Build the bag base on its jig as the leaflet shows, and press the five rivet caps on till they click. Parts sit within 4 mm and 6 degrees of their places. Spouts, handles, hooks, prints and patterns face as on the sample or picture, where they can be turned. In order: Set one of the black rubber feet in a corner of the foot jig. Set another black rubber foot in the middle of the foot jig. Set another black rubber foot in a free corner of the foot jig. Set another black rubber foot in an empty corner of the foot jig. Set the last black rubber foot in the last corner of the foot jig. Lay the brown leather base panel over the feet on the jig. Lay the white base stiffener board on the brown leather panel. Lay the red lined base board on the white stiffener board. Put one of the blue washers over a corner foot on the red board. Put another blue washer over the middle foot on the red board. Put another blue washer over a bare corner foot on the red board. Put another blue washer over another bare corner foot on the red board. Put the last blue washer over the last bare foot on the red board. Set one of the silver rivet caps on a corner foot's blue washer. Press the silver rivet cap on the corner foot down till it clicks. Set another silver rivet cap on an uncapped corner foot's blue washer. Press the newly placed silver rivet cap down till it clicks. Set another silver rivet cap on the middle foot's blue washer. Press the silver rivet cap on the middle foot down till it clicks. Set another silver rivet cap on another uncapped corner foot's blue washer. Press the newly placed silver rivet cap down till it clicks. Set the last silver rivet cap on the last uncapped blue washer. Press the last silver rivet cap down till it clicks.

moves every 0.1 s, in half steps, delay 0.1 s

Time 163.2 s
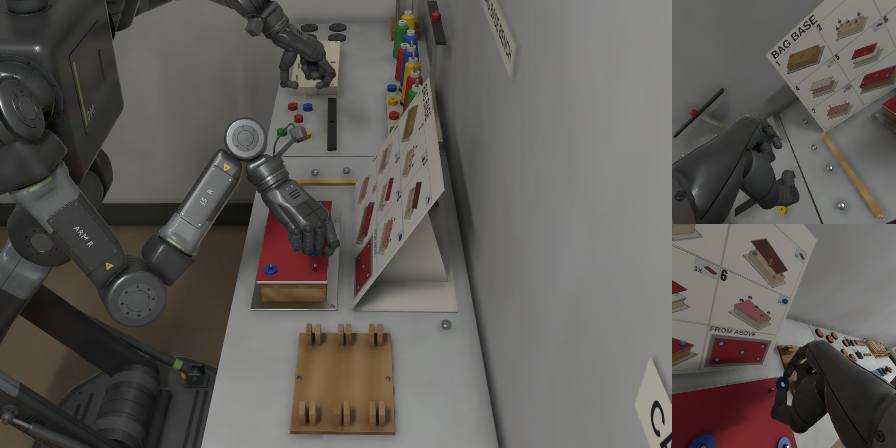C535 R482688500508599493575489435010t517529607i518563609m507545563r490543556l478541551e410688479 L478663607500600500400500504021t517478606i517428607m506456574r490460566l479461560e407622671

R503524495
R501532496
R500530498
R500524498
R502518498
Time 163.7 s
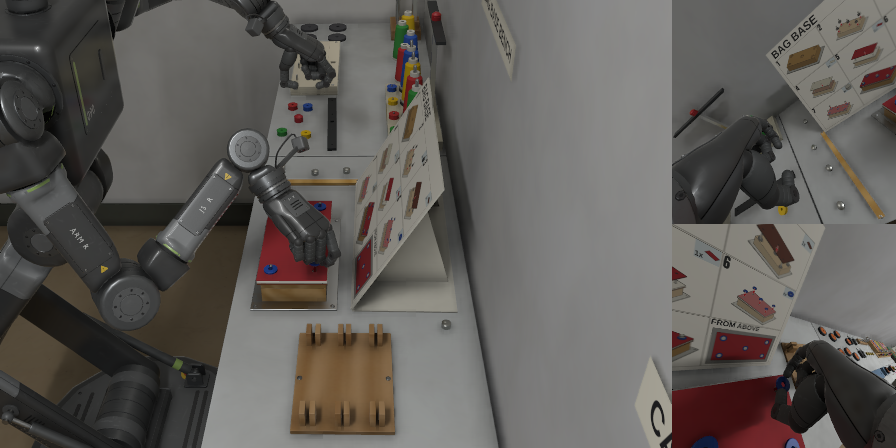C535 R483693499508599493575489435010t517529607i518563609m507545562r490543556l478541551e407689478 L478663607500600500400500504021t517478606i517428607m506456574r490460566l479461560e407622671

R500516498
R500516498
hold
hold
hold
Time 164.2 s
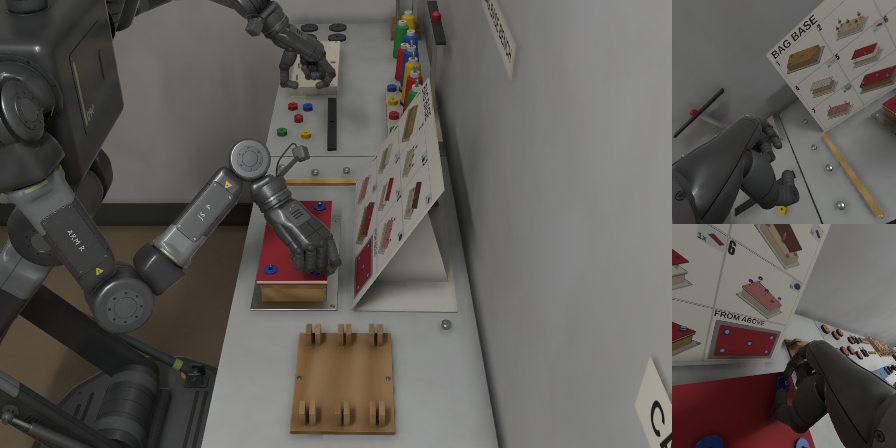C535 R483697500508599493575489435010t517529607i518563609m507545562r490543556l478541551e405690478 L478663607500600500400500504021t517478606i517428607m506456574r490460566l479461560e407622671

R500502498t499502498i501496498
Rt500499500i500499500
Ri500501500
R500498498t500498500i500502500
R501486496t500497501i500503500
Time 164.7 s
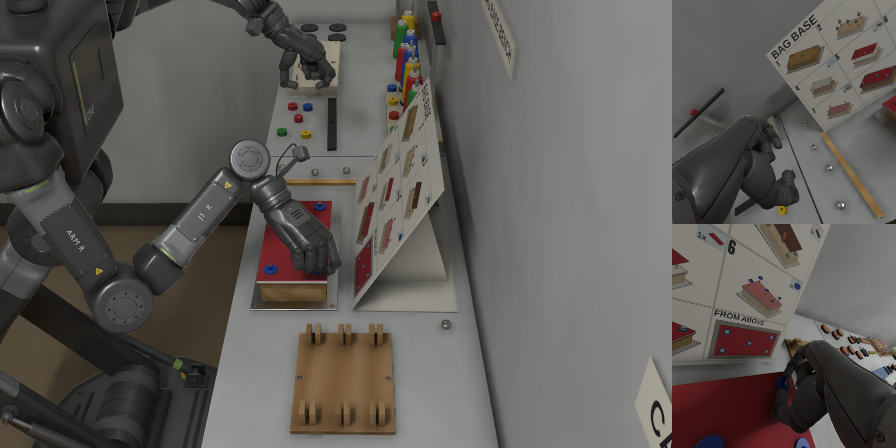C535 R483697500508599493575489435010t517529606i518564609m507545562r490543556l478541551e404690478 L478663607500600500400500504021t517478606i517428607m506456574r490460566l479461560e407622671

R506472490500498500500t499496501i499503500
R522466469500488502500t499494500i499507499m500499504r500498504l500500502
R539472444500474502500m500499506l500499503
R553484425501458504500m500500506r500498507l501498506
R557498418501448506500i500501500m500500506e508478408
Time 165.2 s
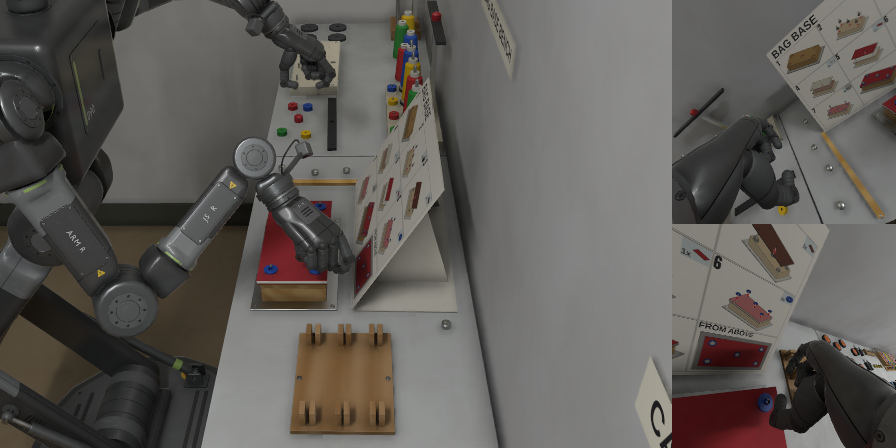C535 R488692492507600494583490445021t516522606i517571608m507544567r490541559l478541553e408688473 L478663607500600500400500504021t517478606i517428607m506456574r490460566l479461560e407622671

R561506425501442506500m499500506r500500504l500500503
R565510434503440503500t500501500r500500502l500500502
R569514452503442503500r500500502l500500502
R574518465503442503500m500500501
R580522480501442504500r500500501
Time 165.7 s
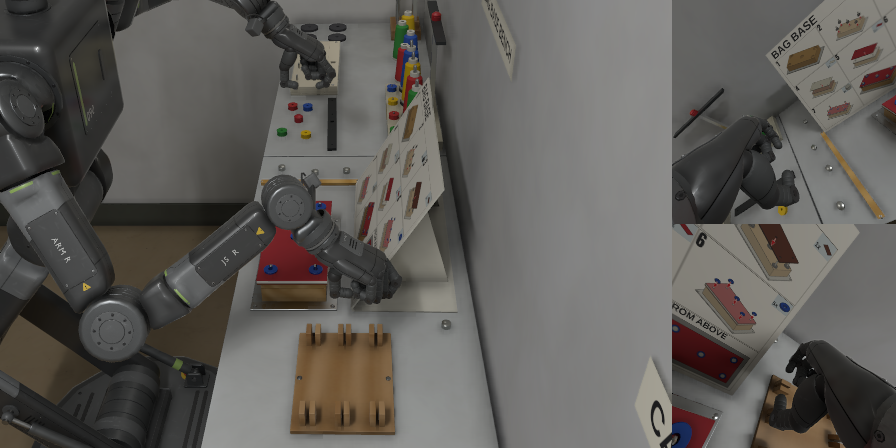C535 R505694476504600497599496491021t516522606i517572608m506544574r490541565l478539559e412681453 L478663607500600500400500504021t517478606i517428607m506456574r490460566l479461560e407622671

R584526492501440504500
R591530504503442503500
R595532512503448503500
R590532517502460502500
R579528515500474500500
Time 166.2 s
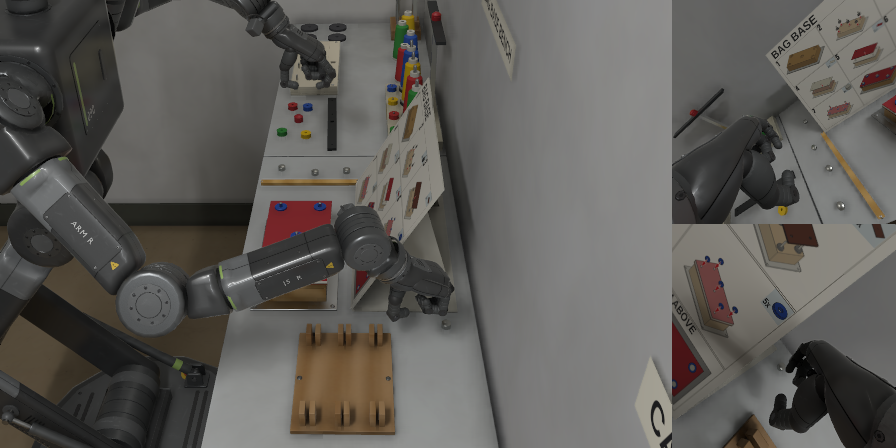C535 R527701476500600500592500538020t516523606i517572608m506544574r490541566l478539559e428668451 L478663607500600500400500504021t517478606i517428607m506456574r490460566l479461560e407622671

R556520512500486500500
R532512507
R513506503
hold
hold
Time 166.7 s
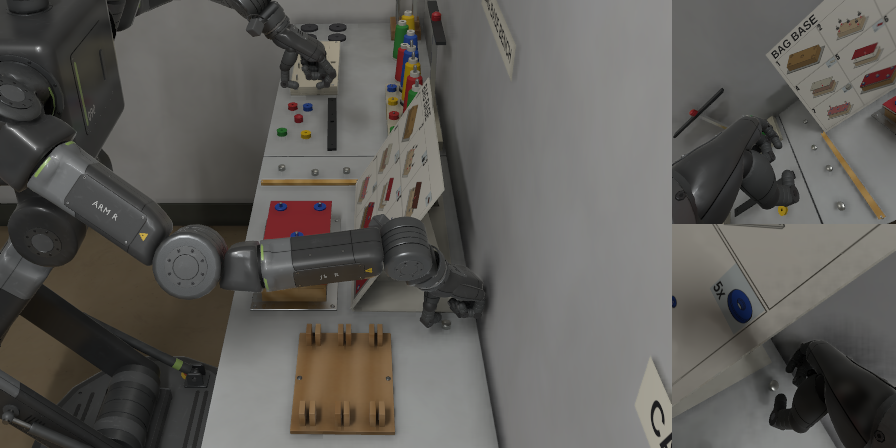C535 R538705478500600500589500546020t516523606i517572608m506544574r490541566l478539559e440658460 L478663607500600500400500504021t517478606i517428607m506456574r490460566l479461560e407622671

hold
R498512502t501502500i500497500
R497522505t500501500i500498500
R497528503t501504499i501496498m500500498r500500499l501500499
R498526498t500501500i500499500m501500500r500500501l500500501
R498516498t500501500i500498500m501500500r500499500l500499500
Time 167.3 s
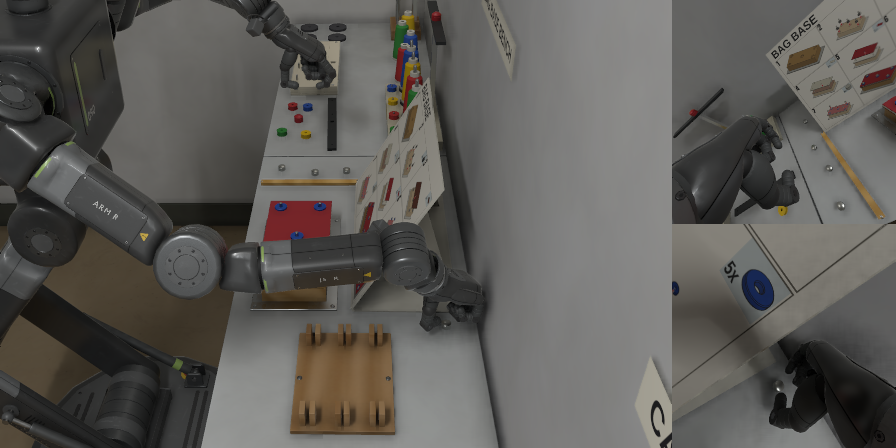C535 R538709479500600500589500546017t517524606i517569607m506544574r490541565l479539559e440659461 L479663607500600500400500504021t517478606i517428607m506456574r490460566l479461560e407622671

Rm500500501r500500501l500500501
hold
Rt501503499i501496499m500500499r500500498l501500499
Rt501501500i500500501m500500501r500499500l501500500
Ri500501500m500500501r500500501
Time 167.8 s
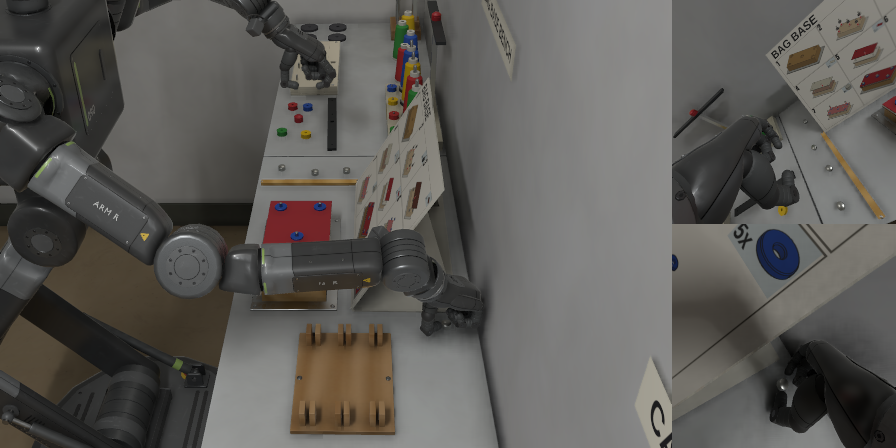C535 R538711479500600500589500546013t517527606i518566607m506544573r490540565l479539559e440659461 L479663607500600500400500504021t517478606i517428607m506456574r490460566l479461560e407622671

Rt500501501i500498501r500500501l500500501
Rt500504500i500495500
Rt500505500
Ri501495500
Ri501495500
Rt500502500i501495500
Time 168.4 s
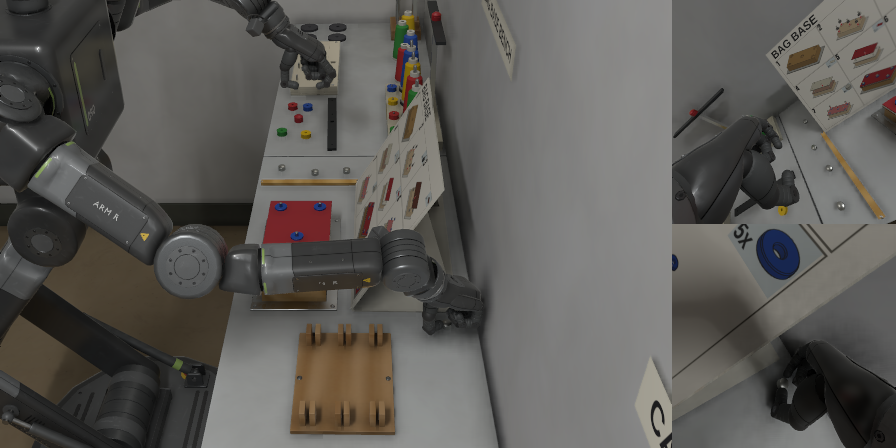C535 R538711479500600500589500546007t518531606i518562608m506544575r490540566l479539560e440659461 L479663607500600500400500504021t517478606i517428607m506456574r490460566l479461560e407622671

Rt500498500i500499499
Rt500501499i500498498m500500499r500500499l500500499
Rt501504497i501496497m500500497r500500497l500500497
Rt501506497l501500497
R498496498i501494498m500500497r500500497
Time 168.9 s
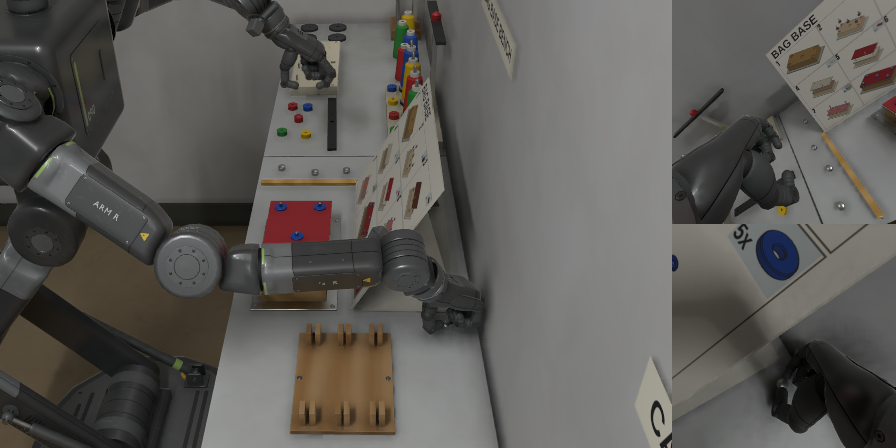C535 R538711478500600500589500546005t518532606i519559607m506544573r490540565l479539559e440659461 L479663607500600500400500504021t517478606i517428607m506456574r490460566l479461560e407622671

R493486497t500505498i501493497m500500497r500500497l501501497
R487472497m500500497r500500497
R465456491m500500497r500500497l500500498
R442442486m500500497r500500497l500500498
R418430483
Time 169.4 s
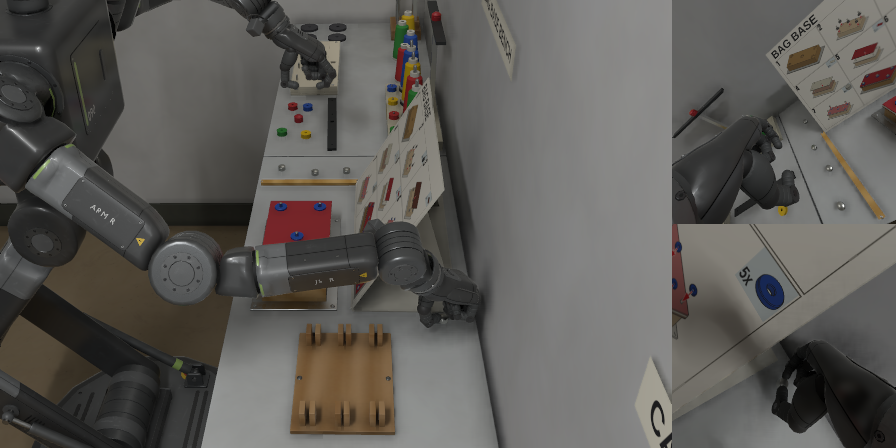C535 R535707478500600500589500546004t518533606i519559608m506544568r490540560l479540555e437662458 L479663607500600500400500504021t517478606i517428607m506456574r490460566l479461560e407622671

R404424482m500500497r500501498l500501498
R397424486
R394428495
R395440515m500501498r499501499l500501499
R396452540
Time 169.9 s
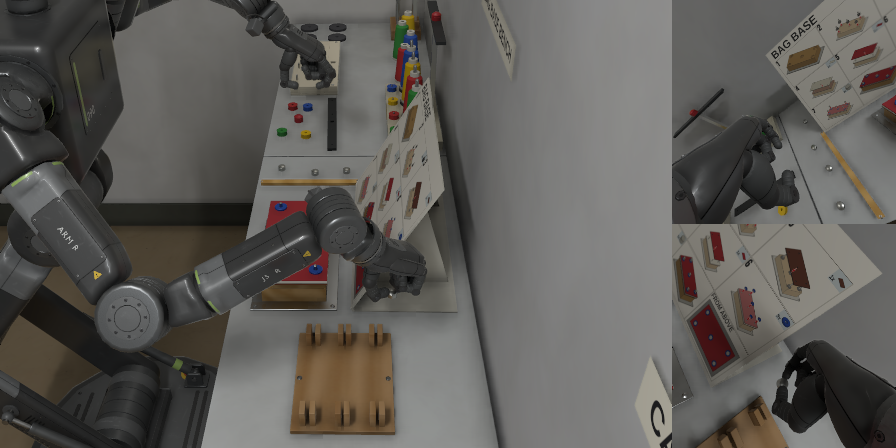C535 R509687475501600500589499546004t518533606i519559608m507544565r491541558l479541552e419670442 L478663607500600500400500504021t517478606i517428607m506456574r490460566l479461560e407622671

R403472569
R413490587r500501499
R426508592
R439516583
R459524556
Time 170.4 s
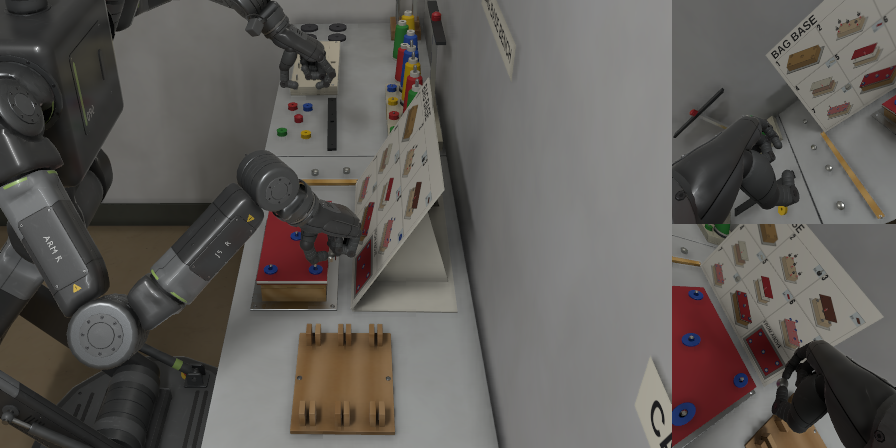C535 R487684494500600500589500546004t518533606i519559608m507545563r490542556l478542551e411677445 L478663607500600500400500504021t517478606i517428607m506456574r490460566l479461560e407622671

R480528529
R493520508
hold
R500500498
hold
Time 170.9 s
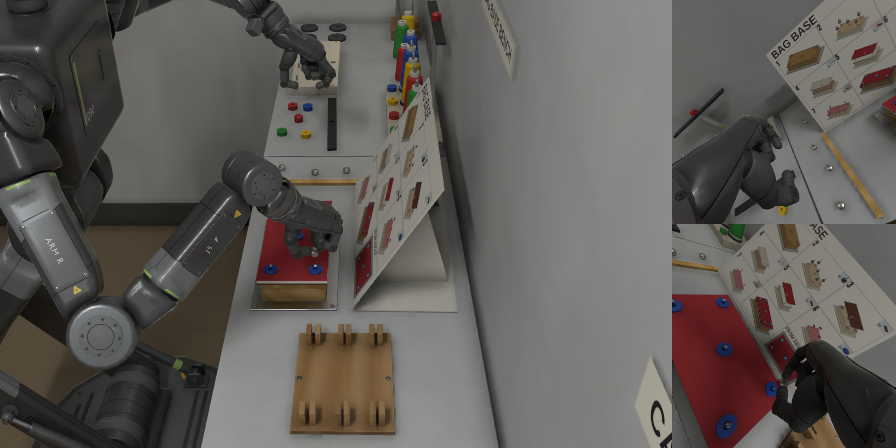C535 R483688500500600500589500546004t518533606i519559608m507545563r490542556l478542551e409679446 L478663607500600500400500504021t517478606i517428607m506456574r490460566l479461560e407622671

hold
R500512498
R500524498
R500528498
R500522498
R500518498
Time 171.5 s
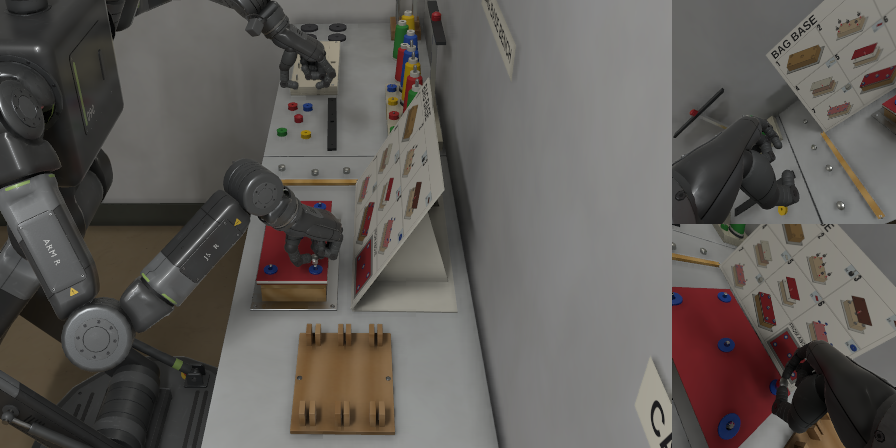C535 R483693500500600500589500546004t518533606i519559608m507545563r490542556l478542551e407680446 L478663607500600500400500504021t517478606i517428607m506456574r490460566l479461560e407622671

R500516498
hold
R500502500
hold
hold
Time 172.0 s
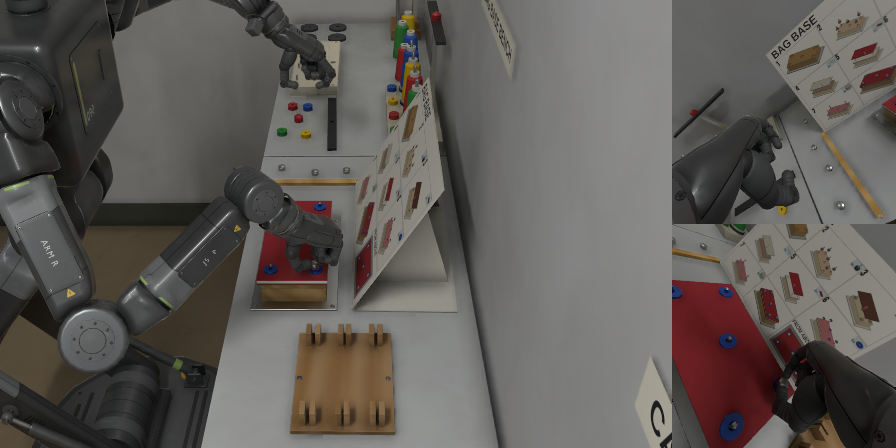C535 R483695500500600500589500546004t518533606i519559608m507545563r490542556l478542551e405680446 L478663607500600500400500504021t517478606i517428607m506456574r490460566l479461560e407622671

R500500498t500502499i500496498
R500502498t501500500i500499500
R500500498t500499500i500501500
R500496498t500498501i500502500
R500484498t500497500i500502500
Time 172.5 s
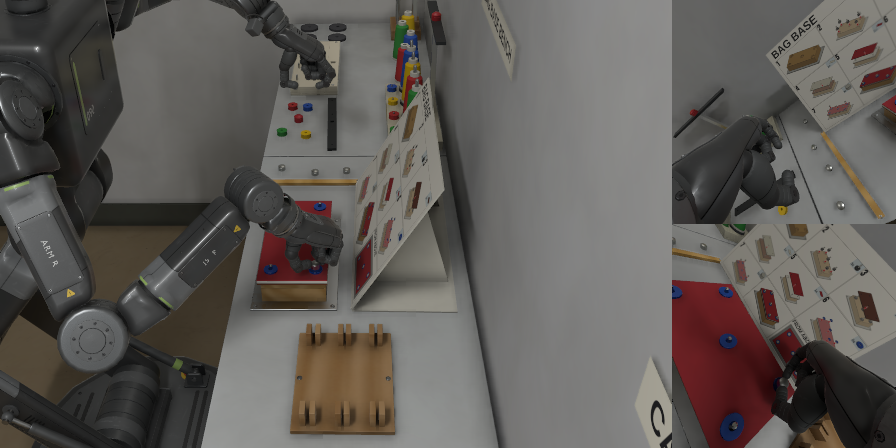C535 R483695500500600500589500546006t518532606i518561608m507545563r490542556l478542551e406680446 L478663607500600500400500504021t517478606i517428607m506456574r490460566l479461560e407622671

R502472500t500496500i500503499
R514478507t499497500i499505500m500499504r500499504l500499501
R528492514t499498500i499504500m500499507l500498505
R537502518m500498507r500497504l500499504
R536506516m500500506r500499505l500499502
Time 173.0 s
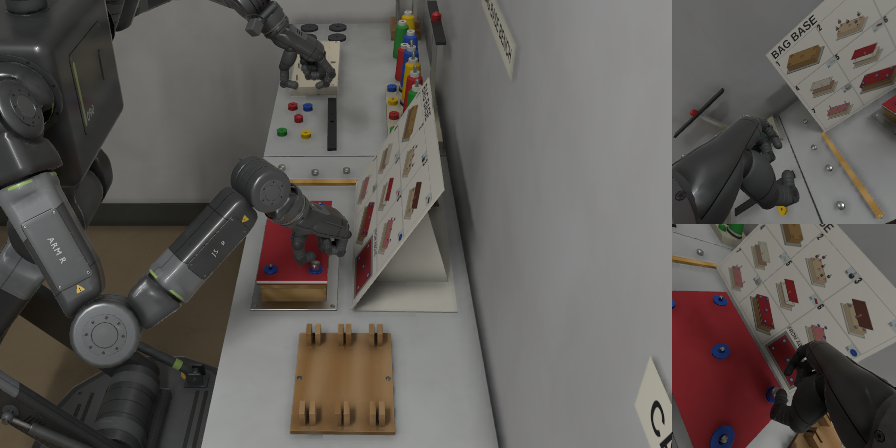C535 R487692502500600500589500546012t518528606i517566608m507543568r490541560l478540554e410679448 L478663607500600500400500504021t517478606i517428607m506456574r490460566l479461560e407622671

R523514509m500500504l500500502
R506522501m500501503r500501503
R497528497500500498500r500500502
R493534495r500500502l501500502
R492538493t500499502
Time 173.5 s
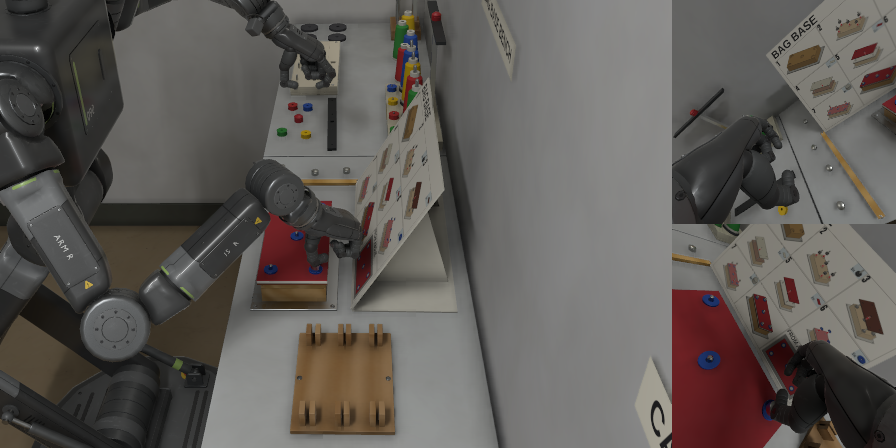C535 R491695504501600500589499546011t517529605i517566608m507544574r490540565l478540557e412679451 L478663607500600500400500504021t517478606i517428607m506456574r490460566l479461560e407622671

R494542493
R496542493t501496504l500500501
Rt501495505
Rl500499501
Rt501494506
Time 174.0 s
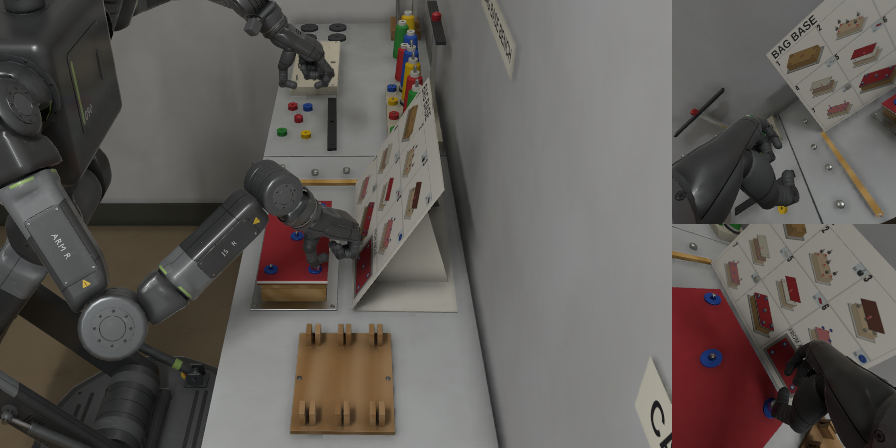C535 R491695504500600499589500546010t517530603i517566608m507544574r490540566l478539559e412679451 L478663607500600500400500504021t517478606i517428607m506456574r490460566l479461560e407622671

Rt501494506
R497526495t500497504i500498499
R500500498t501501503i501496498m500500499r500500499l500500499
R495486495t501503501i501494497m500500497r500500497l501500497
R484484491t501504500i501494498
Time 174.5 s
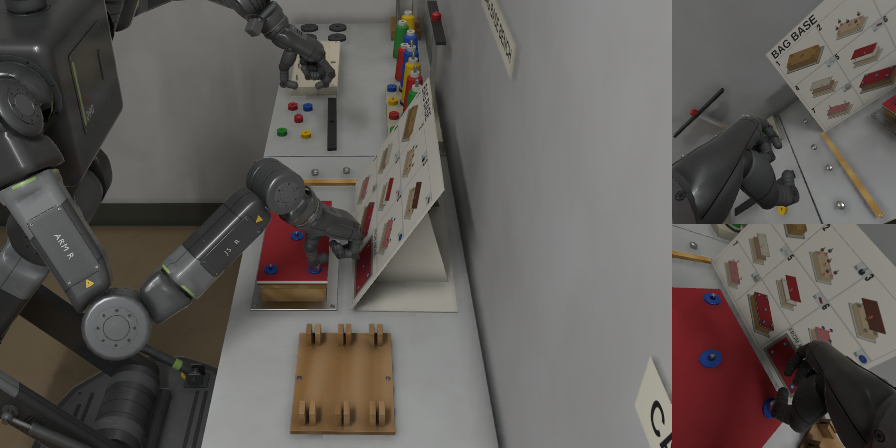C535 R491695504499600499589502546008t518530605i518564607m507544573r490540565l478539559e413679451 L478663607500600500400500504021t517478606i517428607m506456574r490460566l479461560e407622671

R470488484t500498501i500502501m500500502r500500501l500500501
R463494482i499504502m500500502l500500502
R467502483m500500502
R481514488m500500501l500500501
R492518493
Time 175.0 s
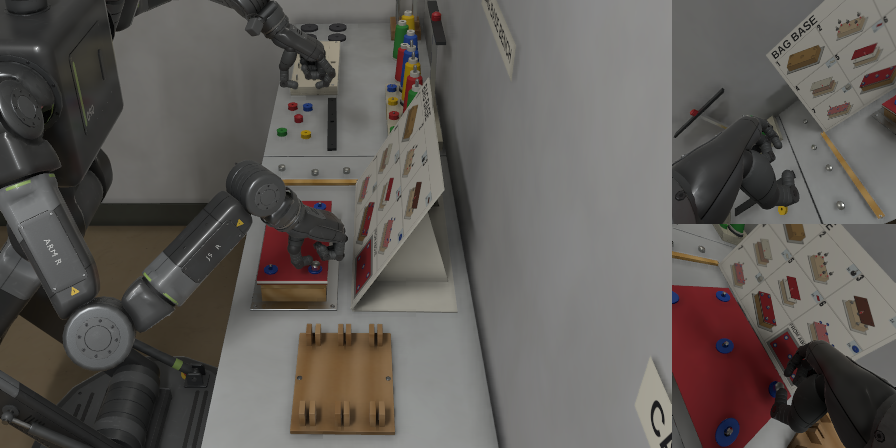C535 R484694500501600500589500546010t518529606i518564607m507544574r490540566l479539559e407680447 L478663607500600500400500504021t517478606i517428607m506456574r490460566l479461560e407622671

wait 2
L500498498
hold
Rt500503500i500497500
Rt500505500i501495500
hold
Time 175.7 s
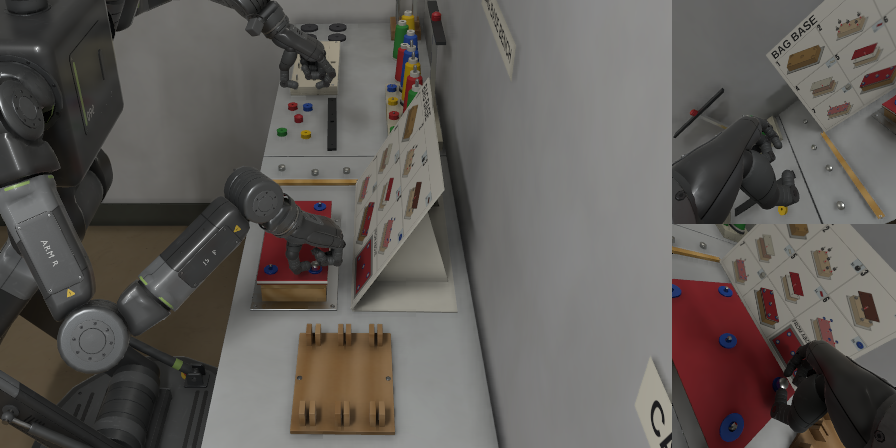C535 R483696500500600500589500546008t518531606i518563608m507544574r490540566l478539560e405680446 L478663607500600500400500504021t517478606i517428607m506456574r490460566l479461560e407622671

Rt500502500i501495500
Rt500498500i500499500
R500500498t500501498i500498498m500500499r500500499l501500499
Rt500504497i500496497m500500497r500500497l501500497
Ri501495497
Rt500505499i501494498m500500497r500500497l501500497
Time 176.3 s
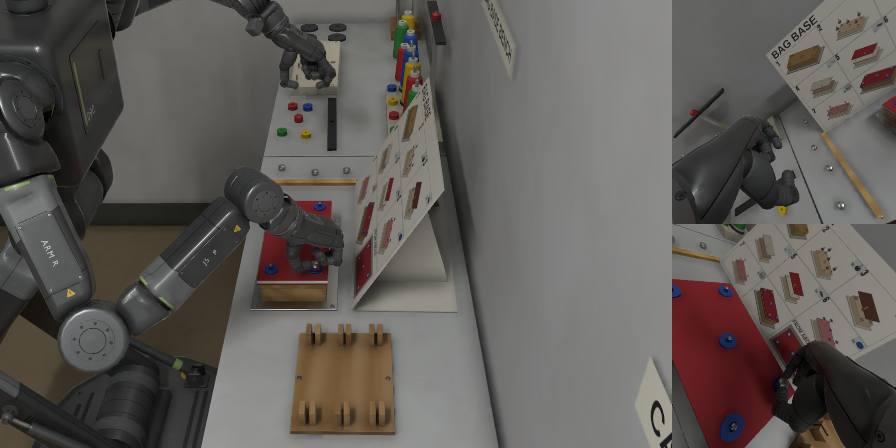C535 R483696500500600500589500546004t518533605i518560607m507544573r490540565l479539558e405680446 L478663607500600500400500504021t517478606i517428607m506456574r490460566l479461560e407622671

R500494498m500500497r500500497l501501497
R500490498m500500497r500500497
Rt500506498i501493497m500500497r500500497l500500498
Rm500500497r500500497l500500498
hold
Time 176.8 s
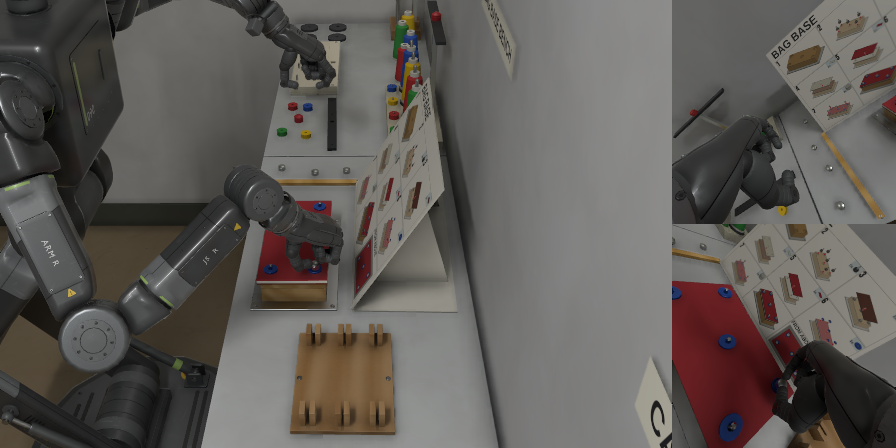C535 R483695500500600500589500546003t517533607i518559608m507544568r490540560l479540554e406680446 L478663607500600500400500504021t517478606i517428607m506456574r490460566l479461560e407622671

Rt501507497m500500497r500501498l500501498
hold
R500496498
R500494498m500501498r499501499l500501499
R500492498
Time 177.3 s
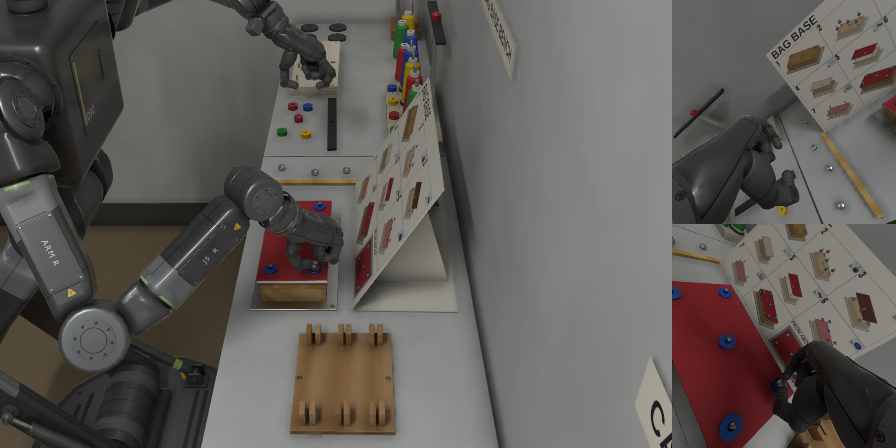C535 R483694500500600500589500546003t517533607i518559608m507544564r491540557l479540552e406680446 L478663607500600500400500504021t517478606i517428607m506456574r490460566l479461560e407622671

hold
Rr500502499l500501500
hold
hold
R500508498
R500516498
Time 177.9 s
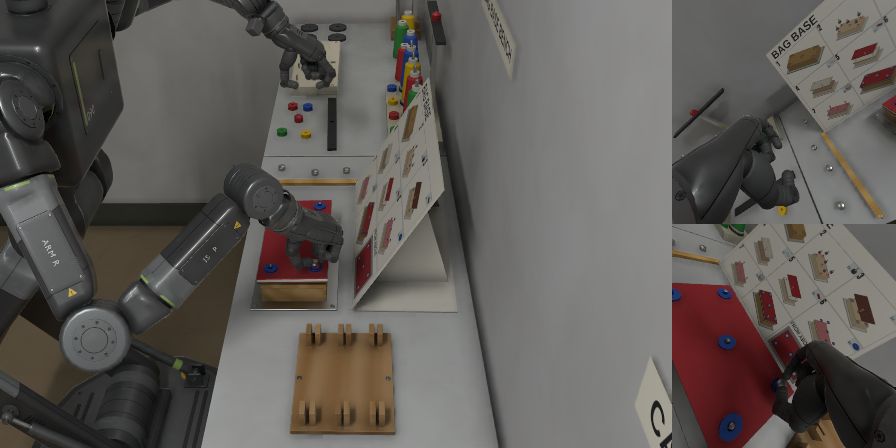C535 R483694500500600500589500546004t518533607i518559608m507545563r490543556l478542551e406680446 L478663607500600500400500504021t517478606i517428607m506456574r490460566l479461560e407622671

hold
R498508498
hold
hold
Rt500503499i500496499 L505494497t500497500i500502500
Rt500500501i500499500 L511492495m500500499r500500499l500500499
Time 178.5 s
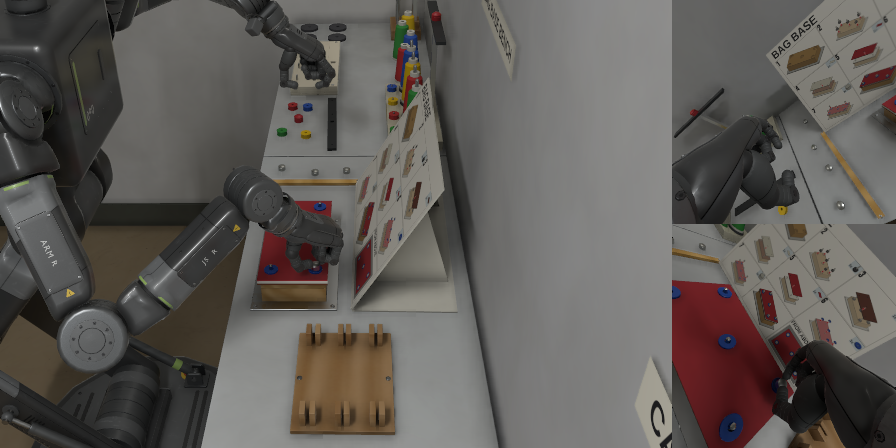C535 R484695500501600500589499546004t518533606i518559608m507545563r490543556l478542551e406680446 L478663607500600500400500504021t517478606i517428607m506456574r490460566l479461560e407622671

R498504498t500499500i500501500 L525504492t500498500m501500500r499500500l500501500
R500502498t500498500i500502500 L541526491t500501500m501500500l500501500
R498490492t500497501i500503500 L555546488t500498499i500503499m500500499r500500499l500500499
R496474482t500496500i499503500 L564558486t500499500i500500501m499500500r500500501l500499500
R492456453500508500500t500494501i499507500m500499504r500500503l501498502e495488479 L568566485t500498500i500502500r501500500e547532471
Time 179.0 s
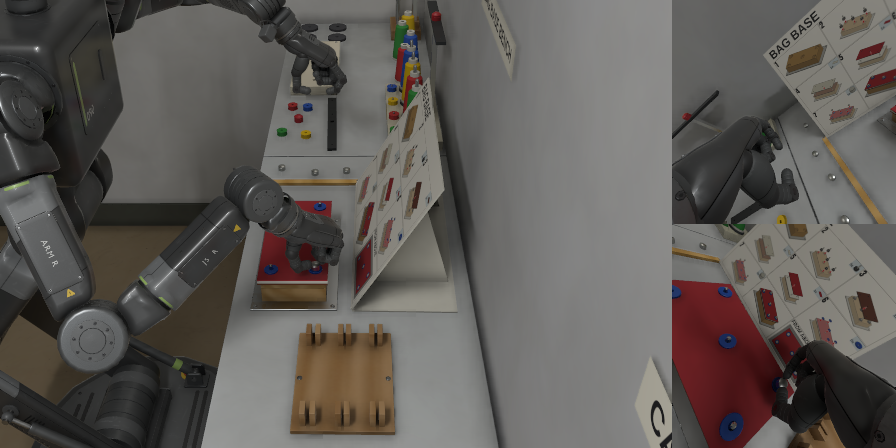C535 R483695499500600500589500546007t518531607i518561608m507545563r490543556l478542551e406680446 L486667605500600500400500504017t517476606i517431607m507456574r490460565l479461559e413626669

R485448423500516500500t500496500m500498507r500499504l500499503 L568570485m500500501r500500501
R480442400500526500500m500499508r500498507l501498506 L568568485
R477440386500534500500m499500506l500499504 L566568483t501497499i501504499m500500498r500500498l500500498
R475440380500540502500m499501504r500501503 L566568485t501500500i500500501m500500501r500500501l500501500
R475440380500542502500m500500503r500500502l500500502 L568568485i500499500m500500501r500500501
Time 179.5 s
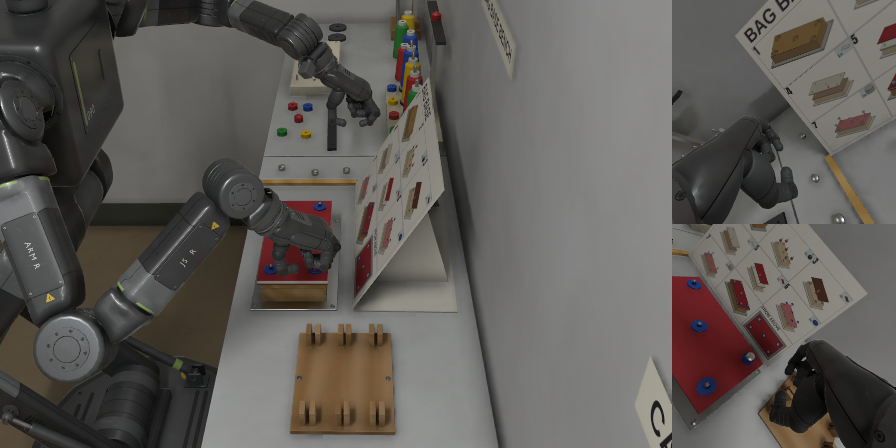C535 R480682480501600500595499531014t518526607i517568608m506543571r490541563l479540556e401675436 L503685601499600500400499504013t517473606i517433607m506456574r490460566l478460559e424635660

R476440382500540500500m500500502r500500502 L566566485r500500501
R476442384498536500500r500499502e475472461 L561562487
R477446395498526500500l500500501 L551552491
R480456412498516502500r500499501 L539538493
R487468439 L526524496
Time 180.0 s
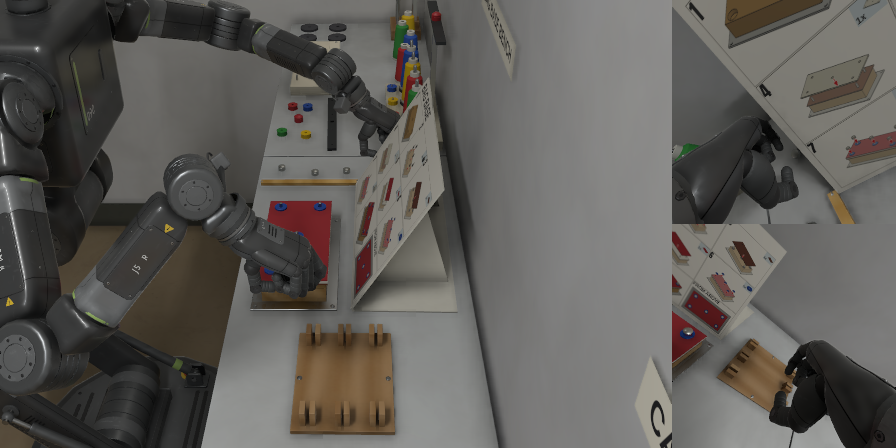C535 R474668451501600500600499499015t518526607i517568608m506543574r490541565l478540558e394668425 L519701598499600500400499504014t518473606i517432607m506456574r490460566l478462559e434644649

R492480463500502500500l501500501 L514514499
R495490485
L500500500
hold
hold
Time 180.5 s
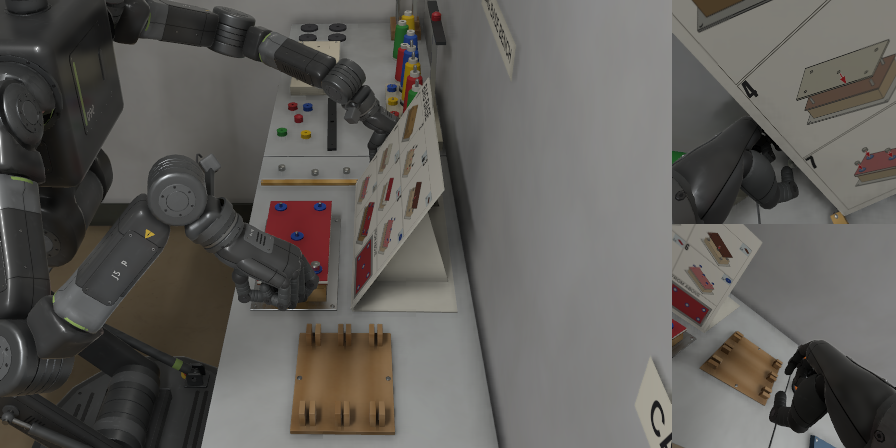C535 R472663442500600500600500496015t518526607i517568608m506543574r490540566l479539560e392665421 L523705597500600500400500504014t518473606i517432607m506456574r490460566l478462559e436646645

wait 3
R498498502 L501498504
hold
R498498502
hold
hold
L498510500
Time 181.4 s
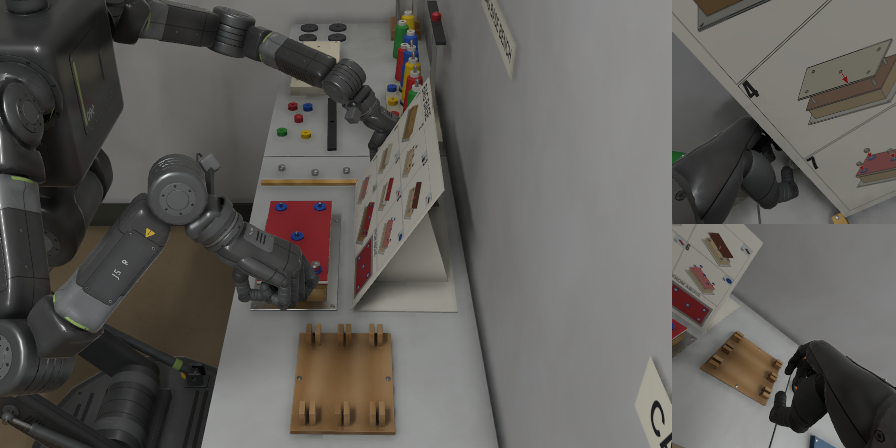C535 R472663442500600500600500496015t518526607i517568608m506543574r490540566l479539560e392665421 L523705598500600500400500504014t518473606i517432607m506456574r490460566l478462559e436645645

L496522501
L496530501e501506496
L498526500
hold
L498504500
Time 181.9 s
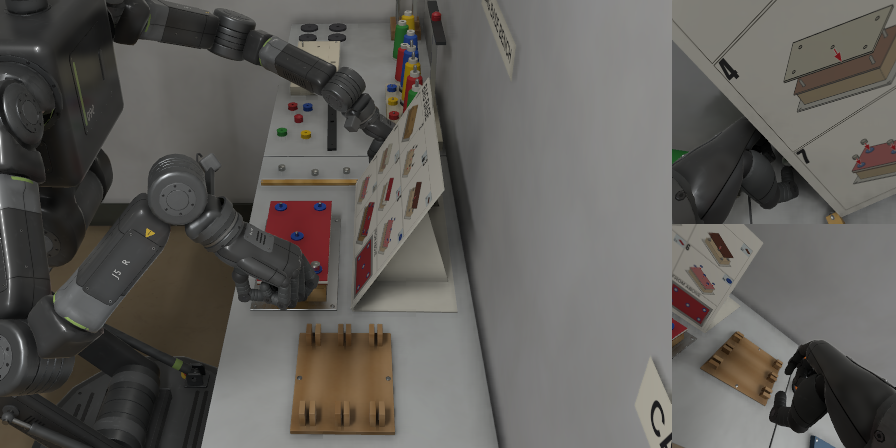C535 R472663442500600500600500496015t518526607i517568608m506543574r490540566l479539560e392665421 L523711598500600500400500504014t518473606i517432607m506456574r490460566l478462559e436647644

hold
hold
Lt500495500i500504500
hold
Li500504500
Li501505500
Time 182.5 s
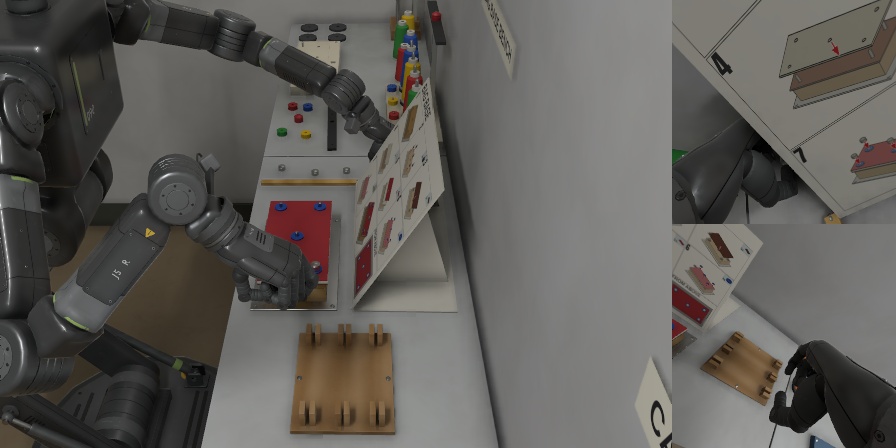C535 R472663442500600500600500496015t518526607i517568608m506543574r490540566l479539560e392665421 L523711598500600500400500504009t518469606i518435607m506456574r490460566l478462559e436647644

hold
Lt500499500i501505500
Lt500498500i500505500
Lt500497500i500505500
Lt500500499i500501499l501499500
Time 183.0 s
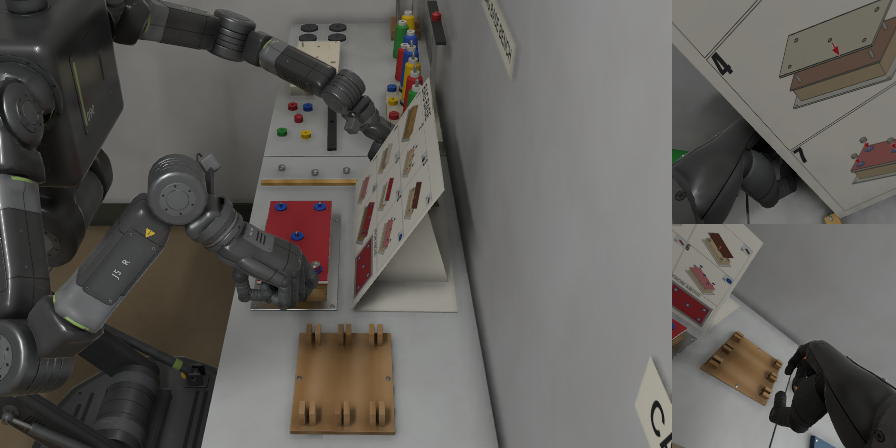C535 R472663442500600500600500496015t518526607i517568608m506543574r490540566l479539560e392665421 L523711598500600500400500504004t518468606i518441608m506456574r490460566l478462559e436647644

Lt501497498i501502498m500500497r500499498l501499498
L496494501r500500497
L490482500t500496499i500504499m500500497r500500497l500500497
L470470503i500505498m500500497r500500497
L439460503m500500497r500500497l500500498
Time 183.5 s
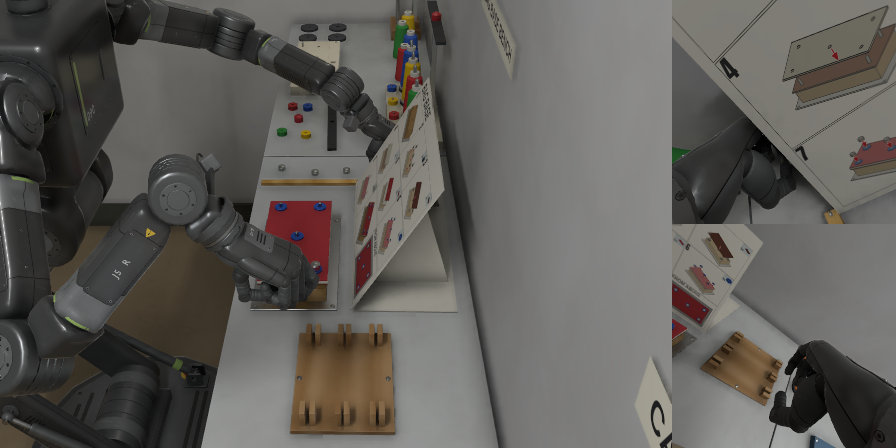C535 R472663442500600500600500496015t518526607i517568608m506543574r490540566l479539560e392665421 L522709598500600500400500504003t518467606i518441608m506456571r490460563l479461557e435647645

L410458500t500495498i501506497m500500497r500500497l500499498
L391454487
L392454465t500493497i501507497m500500497r500499497l501499498
L409452432e494492510
L431454403m500500497r500499498l500499498
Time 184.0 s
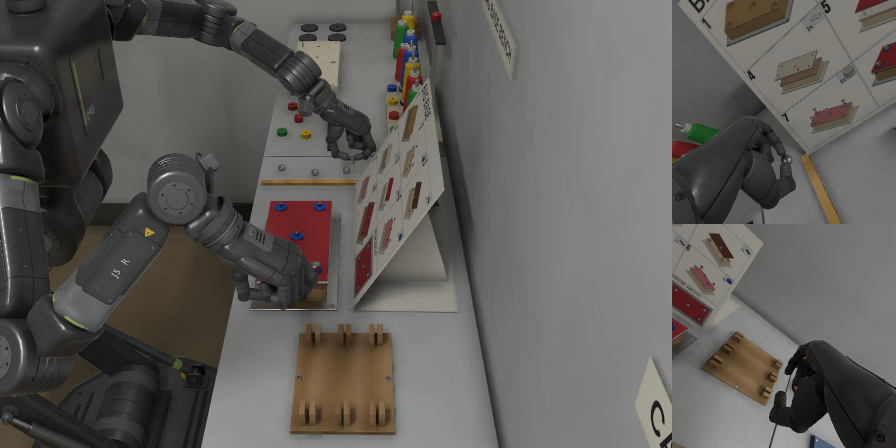C535 R472663442500600500600500496015t518526607i517568608m506543574r490540566l479539560e392665421 L499698594501600500400501504003t517467607i518442608m506456566r490459559l479459554e425643656

L454456385
L468460376t501493496m500499498r499499498l500499498
L474460375e573520412
L473464381e569516407
L475470387e561514405
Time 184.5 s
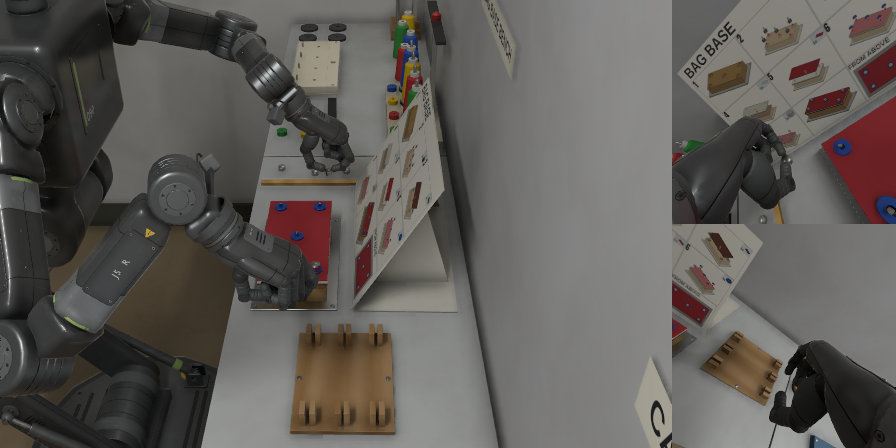C535 R472663442500600500600500496015t518526607i517568608m506543574r490540566l479539560e392665421 L488688564500600500400500504004t517467607i518441608m506455563r490458556l478458551e437647643

L480488412m500500499r500499499e542516421
L488506445e522514450
L493516477
L497512495
hold
